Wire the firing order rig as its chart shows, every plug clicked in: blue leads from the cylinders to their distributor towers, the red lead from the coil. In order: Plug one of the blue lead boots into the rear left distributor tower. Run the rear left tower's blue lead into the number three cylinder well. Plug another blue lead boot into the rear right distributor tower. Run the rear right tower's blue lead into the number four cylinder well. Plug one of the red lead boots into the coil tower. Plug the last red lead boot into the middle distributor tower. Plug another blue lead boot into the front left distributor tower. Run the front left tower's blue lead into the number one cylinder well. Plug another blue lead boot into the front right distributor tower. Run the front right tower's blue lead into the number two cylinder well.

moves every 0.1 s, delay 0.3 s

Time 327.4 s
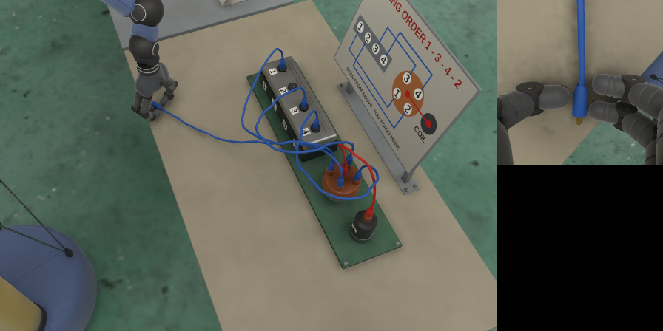C558 R425808494499600498439498421021t500478658i515521660m485521660e341680549

Rt500497501i500496501
R499501499i500495500m500501500
Ri500495500
Ri500499500
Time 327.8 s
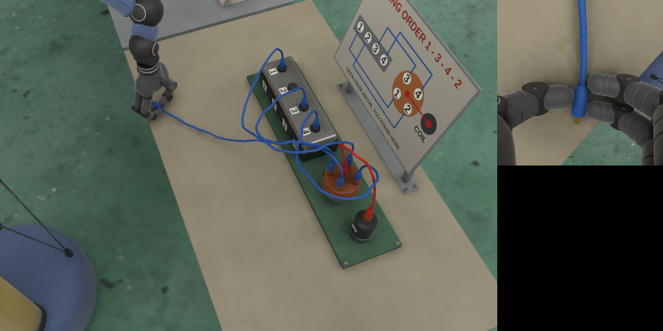C558 R425808494499600498439498421012t500483658i515516660m485517660e341680550

Rt500506497i500497498m500495498
Rt500513494i500493496m500490496
Rt500517491i500488494m500487494
Rt500516492i500487494m500487494
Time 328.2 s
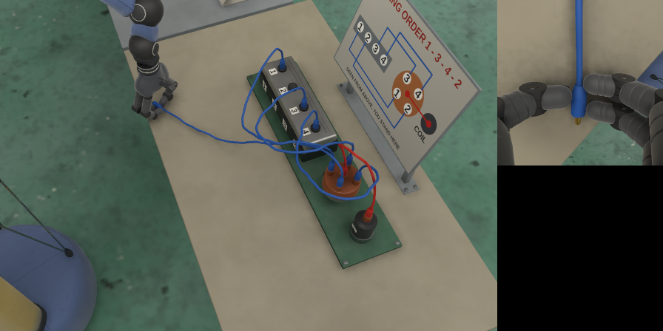C558 R425808494499600498438498421012t500480658i515512660m485517659e341680549

R499497499
R499494499
R501488499500499498500t500515491i500486492m500486493
R505481499499498496500i500486492
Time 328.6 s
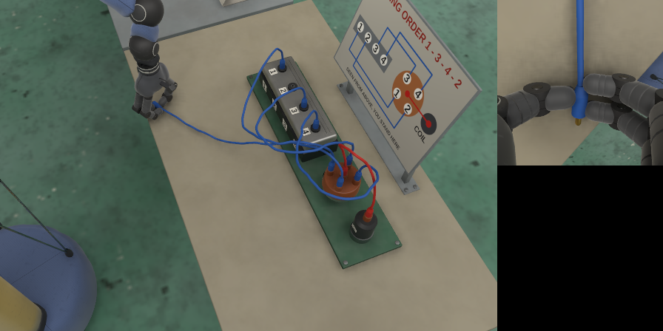C558 R425809494499600498438498421007t500484657i515512659m485516659e341680549

R511475499499497493500
R518471499498495489500
R522472500497493485500
R526473500497492483500
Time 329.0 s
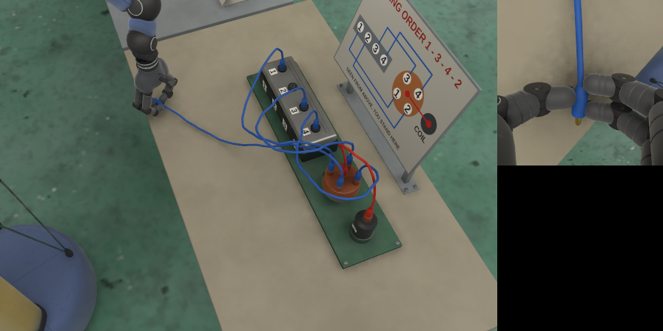C558 R427803494503600497440500420007t500484657i515512659m485515659e339678550

R529475499497492482500
R531476499497492482500e466515492
R531477499497492481500e466517490
R532478499497492481500
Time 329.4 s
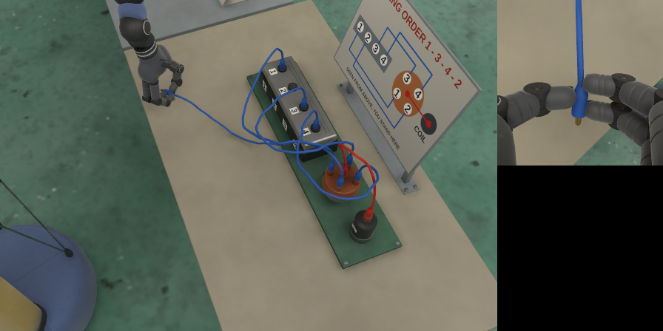C558 R438791494525597495450509414007t500484657i515512659m485515659e327677551

R532478499496492481500
R532478499496492481500
R532478499497492480500
R532479499497491480500
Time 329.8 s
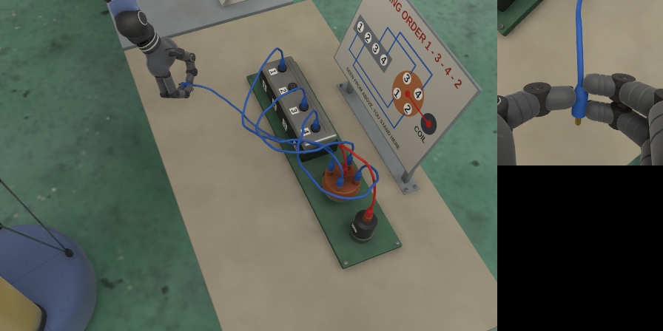C558 R453782494549587496464516408007t500484657i515512659m485515659e314683547

R533480498497491480500
R534482498497491480500e490538472
R535486499497492481500e496540470
R536490499497492481500e501545465
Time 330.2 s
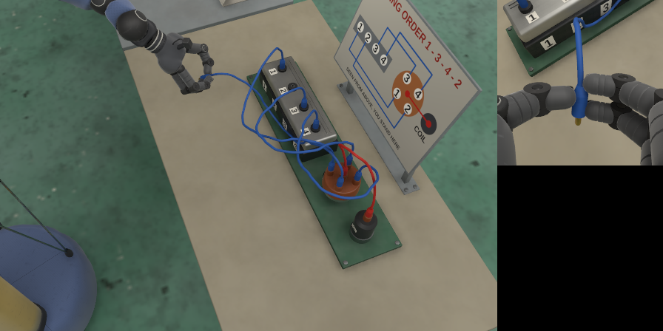C558 R468772495570571499480518404007t500484657i515512659m485515659e305696539

R537494498498491480500e507547462
R538497499498490480500
R539499498497491480500
R540500498497491480500
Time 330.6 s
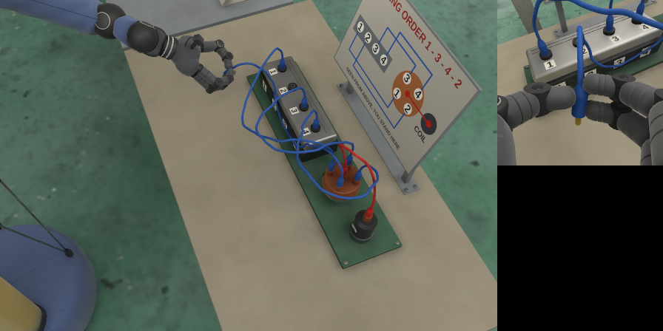C558 R482767495584554504494516402007t500484657i515512659m485515659e303712527

R540500498498491481500
R540499498498490481500e537538457
R538500499498491482500
R537503499498492485500
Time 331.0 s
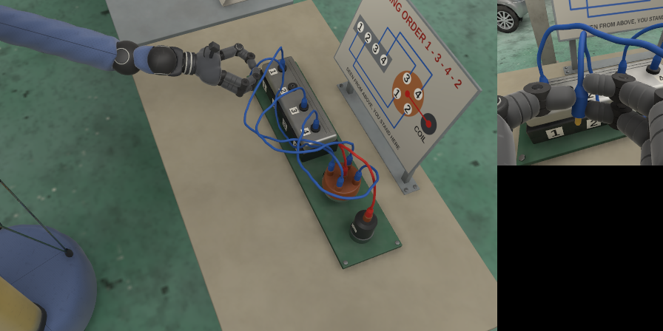C558 R499766495594530513511511401007t500484657i515512659m485515659e311730511

R533505500498494488500
R527507501499496492500
R518508502500497495500
R511506501
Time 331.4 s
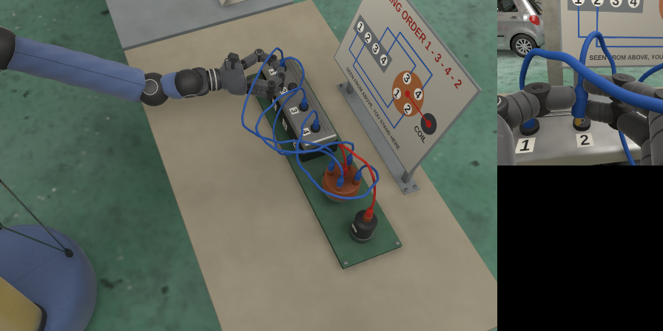C558 R518767495597505525525502403007t500484657i515512659m485515659e327744495

R506503500
hold
hold
R499498499
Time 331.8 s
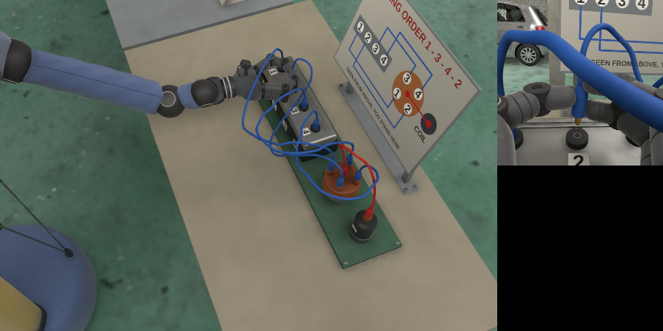C558 R526771497596499528528500404007t500484657i515512659m485515659e337748488

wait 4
R498501499499500499500
R496505499499500498500
R495507498499500498500
R496506498499500498500
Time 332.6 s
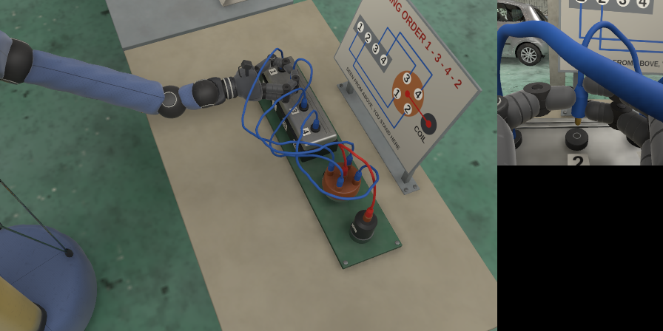C558 R526771497596500528528500404007t500484657i515512659m485515659e337748487

R500505500
R504505501
R504502500
R501501500e507499501
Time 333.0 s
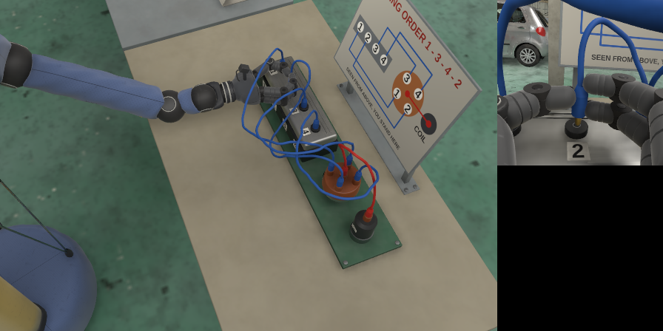C558 R525775496596497528528497404007t500484657i515512659m485515659e337749485

R499503499e505500501
R498504499e505501499
R498503499
hold
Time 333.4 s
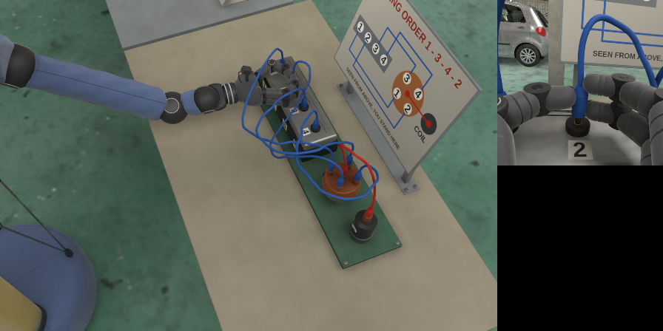C558 R526776497596497528528497404007t500484657i515512659m485516659e339749485

hold
hold
hold
hold
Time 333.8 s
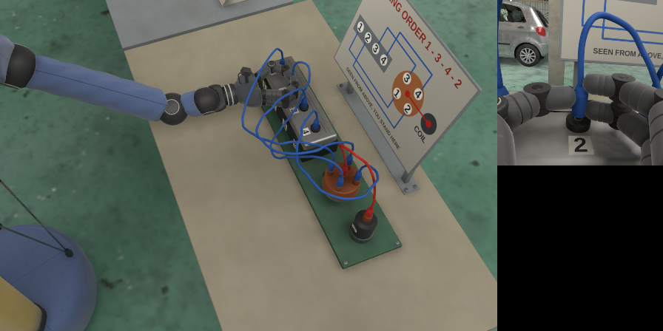C558 R526778497596497528528497404007t500484657i515512659m485516659e339750484

hold
Ri500486493m500486493
Rt500511494i500490495m500489495
Rt500503498i500499498m500496498
Rt500498501i500505500m500501500
Rt500497501i500505500m500502500
Ri500505500m500501500
Rt500498501i500502501
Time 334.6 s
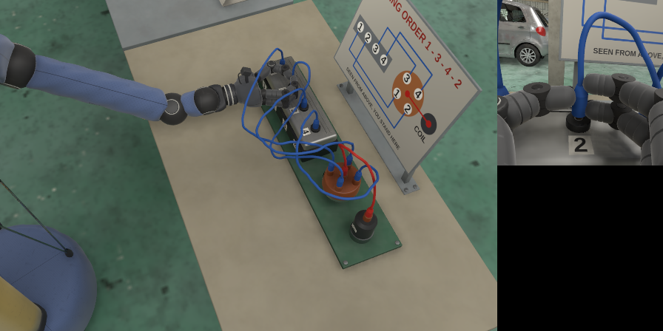C558 R526778497596497528528497404008t500484657i515512660m485516660e339750484

R500494498501500501500
R499490498502500503500t500505500i500496500m500496500
R499491498502500503500t500501500i500495500m500495500
Ri500495500m500495500
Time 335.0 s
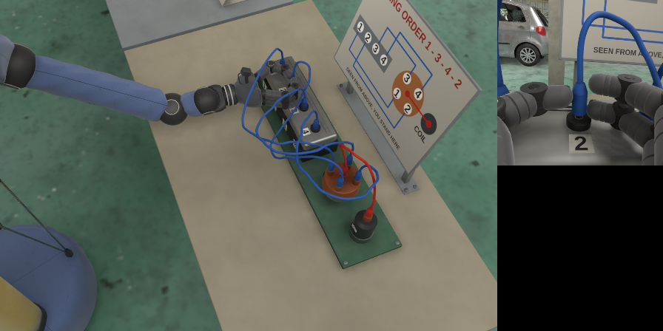C558 R526778497596497528528497404014t500481658i515517660m485518660e339750484

Ri500495500m500500499
Ri500495500
Ri500495500
Rt500503498i500499499m500497499
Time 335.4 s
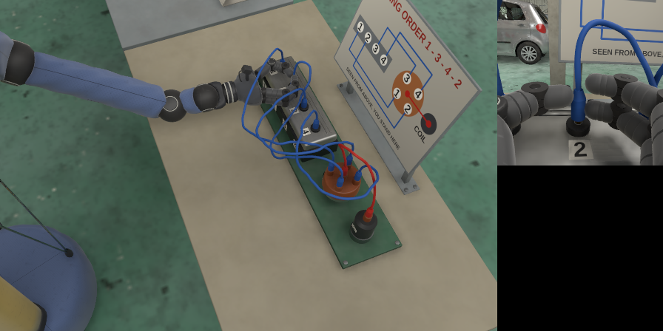C558 R526776497596500528528500404011t500481659i515514660m485515661e338749486

Rt500508496i500496497m500493497
Rt500509495i500495496m500492497
R499500499t500508496
R499502499t500508496m500492497
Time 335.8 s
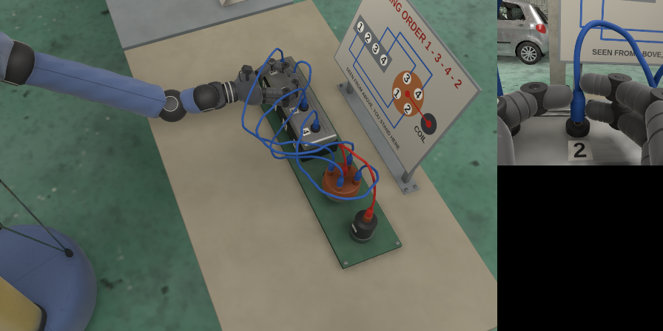C558 R526776497596500528528500404009t500481659i515509660m485516660e338749486

R499505499t500509496i500495497m500491497
R499507499t500511494i500493496m500490495
R499508499t500512493i500491495m500488494
R499509499t500514492i500490494m500486493
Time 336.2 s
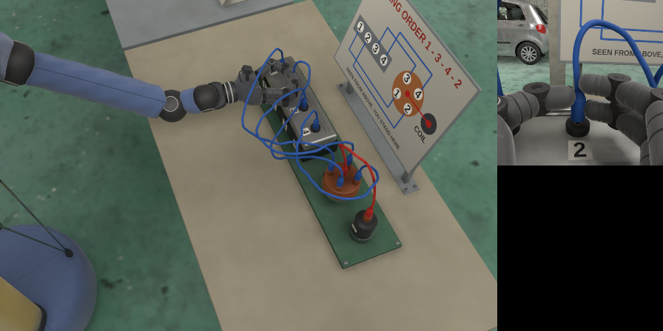C558 R526776497596500528528500404005t500484658i515508659m485515660e338749486

Rt500515491i500489494m500485493
Rt500516490m500484492
R499500500i500489493
R499496499
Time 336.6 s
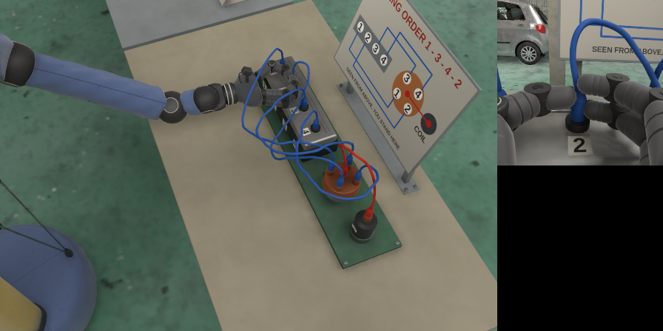C558 R526777496596500528528500404004t500485657i515507658m485515660e339749485

R499495499t500517490
Ri500489494m500484492
hold
hold
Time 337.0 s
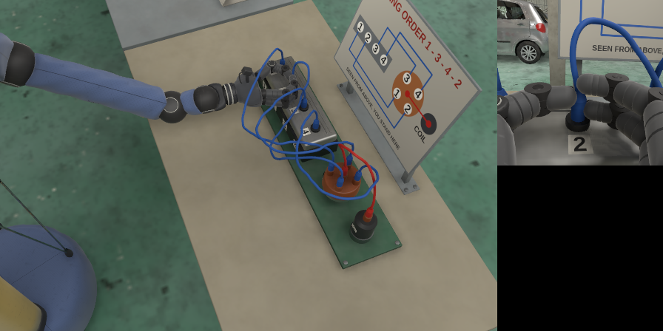C558 R526778497596501528528500404003t500485657i515506658m485514660e339749486

Rt500514491i500492494m500485492
Rt500505496i500502498m500494496
Rt500495500i500513501m500505499
Rt500491501i500516502m500508500
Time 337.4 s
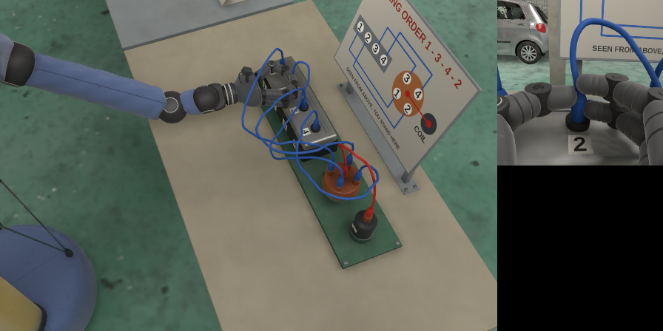C558 R526778497596500528528500404003t500485658i515506658m485514660e338749486

Rt500490501i500515502m500509500
Rt500494501i500508501m500506501
Ri500502500m500502500
hold
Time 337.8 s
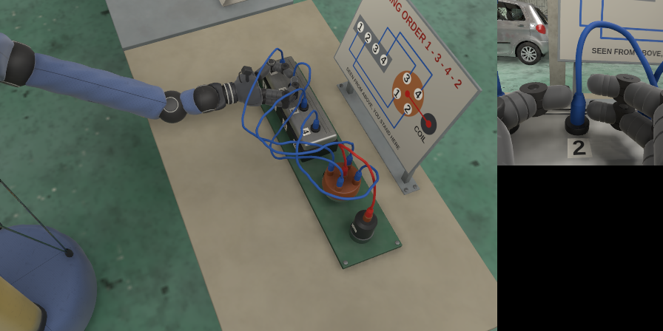C558 R526777496596500528528500404018t500479658i515519660m485520660e338749486

R497498499t500501500
R494497498
R487496496
R480495493
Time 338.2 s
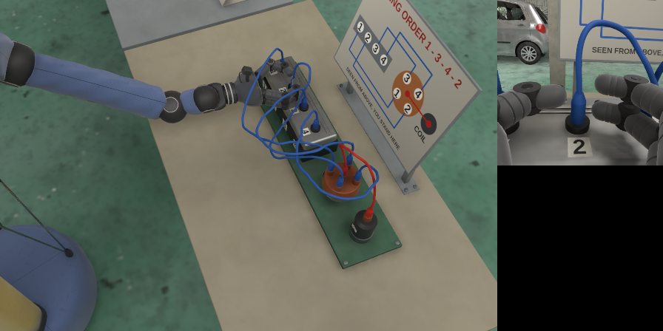C558 R526777496596500528528500404026t500475659i515523660m485523660e338749486

R471496491e477500501
R464495488e470499501
R469496491e472503492
R484497495e484510479
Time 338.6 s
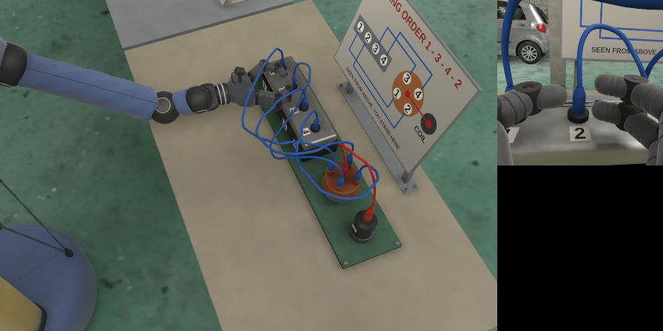C558 R521776495596500528528500404025t500476659i515523660m485523660e333749486

Re494513472
Re498514469
R500498500e498513468
Re499512468
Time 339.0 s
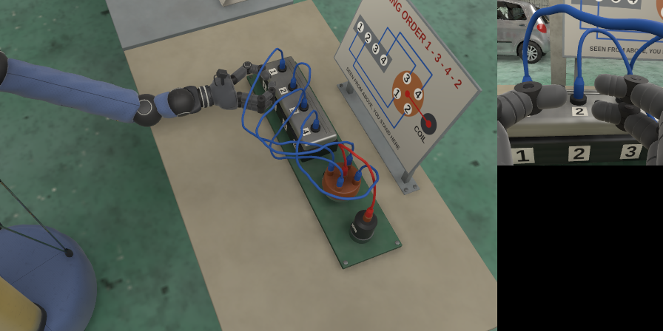C558 R510775492596500528528500404025t500476659i515523660m485523660e321751482

Re500511468
Re502511468
Re504510467
Re505509467
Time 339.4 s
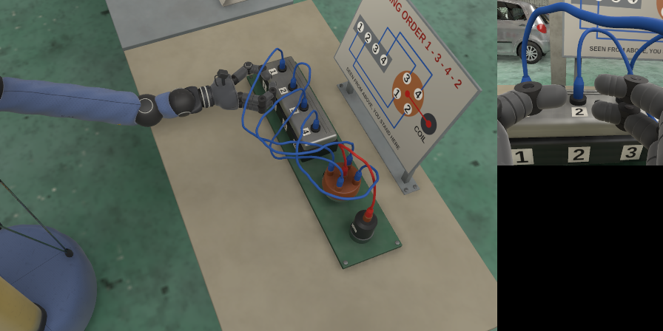C558 R510775492596500528528500404025t500476659i515523660m485523660e319756468

Re506509467
R499498500e508508468
Re509507468
Re510506467
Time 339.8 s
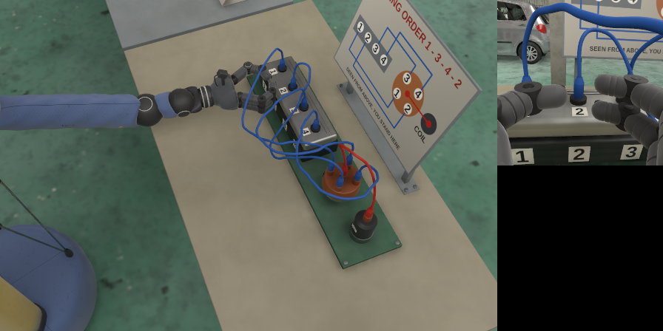C558 R510775492596500528528500404025t500476659i515523660m485523660e319761454

Re512505467
Re513504468
R499498500e514503468
Re516502469
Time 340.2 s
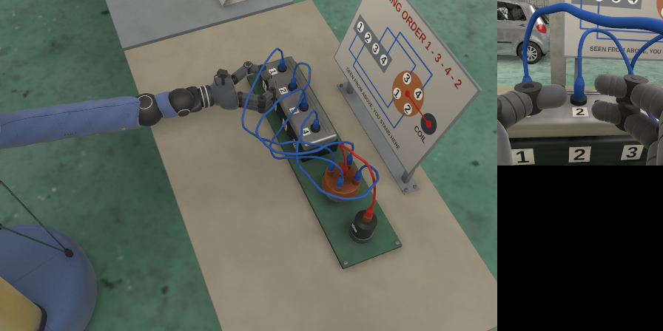C558 R510775492596500528528500404025t500476659i515523660m485523660e322764440

Re517501469
Re518501469
Re519500470
Re520498471
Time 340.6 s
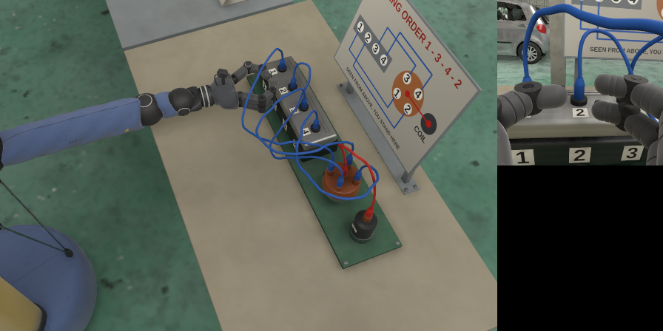C558 R510775492596500528528500404025t500476659i515523660m485523660e327765425

Re522497471
R499498499e523497472
R499498500e524496473
Re525495474
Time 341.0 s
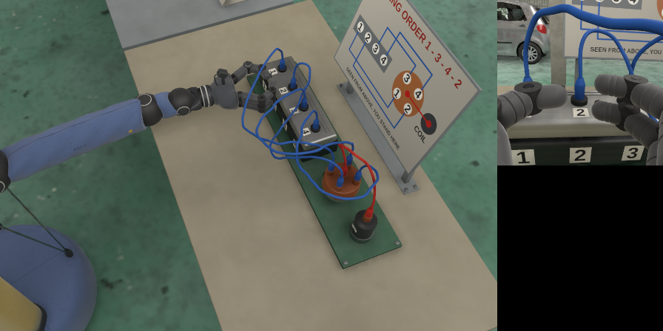C558 R510775492596500528528500404025t500476659i515523660m485523660e334765412

Rt500499500i500501500m500501500e526493474
R486498495t500490500i500509500m500509500e509495476
R466498490t500487502i500512502m500512502e482497478
R451498486i500510501
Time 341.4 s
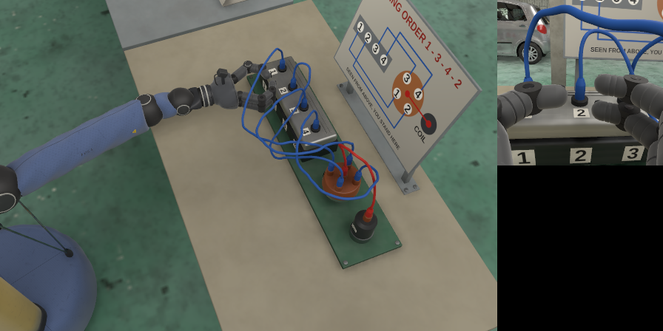C558 R510775492596500528528500404025t500476659i515523660m485523660e343763399

R448497484500500499500t500495501e470494470
R449498484m500502500e489489456
R451500485i500501500e503484449
R451500485e509482450
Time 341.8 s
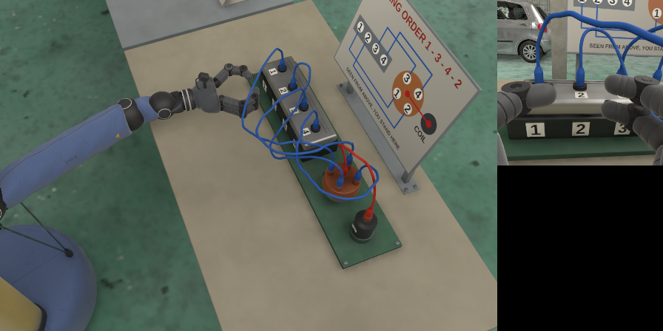C558 R498775488596501528528500404047t500464660i515533661m485534661e337761389

R450499485e504483458
R454499487e502485466
R460499489e495489477
R469499492e488494487
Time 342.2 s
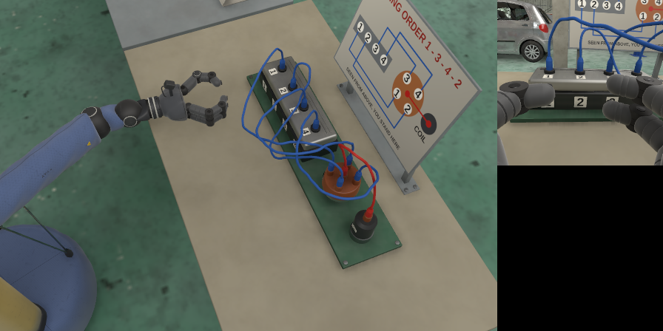C558 R473775480596501528528500404050t500463660i515535661m485535661e334755368

R479499495
R489499497
R496499499
hold
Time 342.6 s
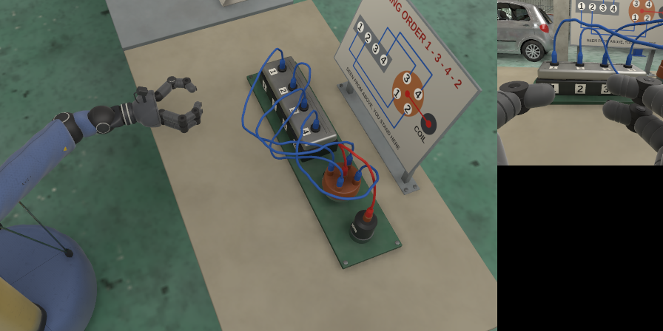C558 R457775476596501528528500404050t500463660i515535661m485535661e331750357

hold
hold
hold
hold
